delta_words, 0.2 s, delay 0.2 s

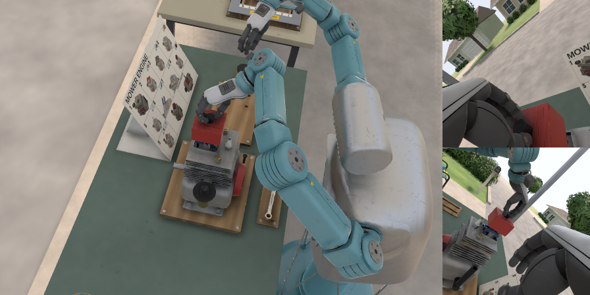R 179 1040 1135, -21 94 -27, -56 -34 -76, 31, tips 15 24 124, 21 70 125, 4 70 125. L 64 1048 865, -15 99 -4, 94 15 32, 18, tips 15 -32 124, 21 -65 125, 4 -65 125. Base. Camera 2169, 7 81 58, 100 -9 0

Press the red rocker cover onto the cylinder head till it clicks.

R right 0 close 1t500499500i500500500m500500500 L down 25 near 1 close 15t502477491i499515495m500507498
